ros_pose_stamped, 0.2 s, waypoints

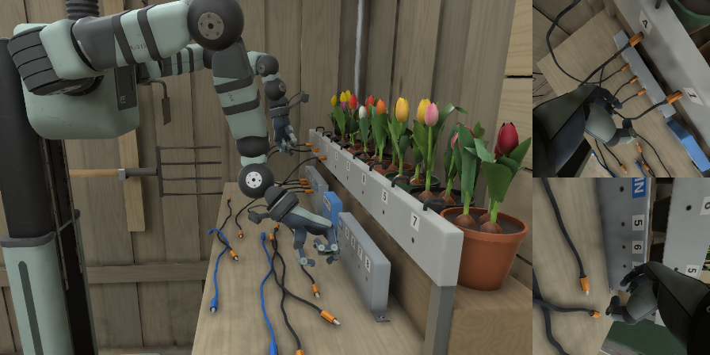R 541 -287 864, 14 -55 -83, 98 20 3, 12, tips 14 22 90, 14 57 92, 5 37 62, -9 34 55. L 554 221 983, 30 -70 -65, 9 -66 75, 12, tips 14 -22 90, 14 -57 91, 6 -37 63, -8 -34 55. Base. Camera 405 -891 1198, 5 96 -26, 100 -6 -1
right_pose: {position: {x: 0.5407, y: -0.2872, z: 0.8641}, orientation: {x: 0.606, y: 0.739, z: -0.175, w: 0.238}}
right_gripper: {position: 0.0122}
right_thumb: {thumb_x: 0.0142, thumb_y: 0.0223, thumb_z: 0.0902}
right_index: {index_x: 0.0142, index_y: 0.0573, index_z: 0.0916}
right_middle: {middle_x: 0.0051, middle_y: 0.0368, middle_z: 0.0621}
right_ring: {ring_x: -0.0085, ring_y: 0.0336, ring_z: 0.0551}
left_pose: {position: {x: 0.5538, y: 0.2209, z: 0.9830}, orientation: {x: 0.903, y: 0.104, z: 0.118, w: 0.400}}
left_gripper: {position: 0.0121}
left_thumb: {thumb_x: 0.0139, thumb_y: -0.0223, thumb_z: 0.0903}
left_index: {index_x: 0.0142, index_y: -0.0572, index_z: 0.0913}
left_middle: {middle_x: 0.0056, middle_y: -0.0367, middle_z: 0.0627}
left_ring: {ring_x: -0.0083, ring_y: -0.0335, ring_z: 0.0551}
base: {forward: 0.0000, left: 0.0000, turn_left: 0.000}

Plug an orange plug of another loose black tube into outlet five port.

right_pose: {position: {x: 0.5382, y: -0.2815, z: 0.8582}, orientation: {x: 0.659, y: 0.689, z: -0.203, w: 0.225}}
right_gripper: {position: 0.0126}
right_thumb: {thumb_x: 0.0142, thumb_y: 0.0213, thumb_z: 0.0903}
right_index: {index_x: 0.0140, index_y: 0.0567, index_z: 0.0915}
right_middle: {middle_x: 0.0050, middle_y: 0.0369, middle_z: 0.0622}
right_ring: {ring_x: -0.0087, ring_y: 0.0336, ring_z: 0.0547}
left_pose: {position: {x: 0.5538, y: 0.2207, z: 0.9835}, orientation: {x: 0.902, y: 0.103, z: 0.119, w: 0.401}}
left_gripper: {position: 0.0129}
left_thumb: {thumb_x: 0.0138, thumb_y: -0.0224, thumb_z: 0.0903}
left_index: {index_x: 0.0145, index_y: -0.0577, index_z: 0.0913}
left_middle: {middle_x: 0.0056, middle_y: -0.0367, middle_z: 0.0628}
left_ring: {ring_x: -0.0083, ring_y: -0.0338, ring_z: 0.0550}
base: {forward: 0.0003, left: 0.0000, turn_left: -0.001}
